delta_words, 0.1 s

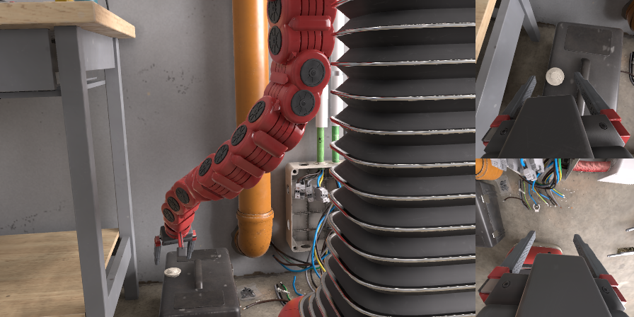R 366 296 1374, 0 100 0, 100 0 10, 80. L -203 550 1233, -20 82 54, 93 0 35, 80. Camera 789, -1 21 98, 100 3 0

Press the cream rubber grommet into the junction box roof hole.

R right 13 away 9 tipaway 0 L down 2 away 2 tipaway 0
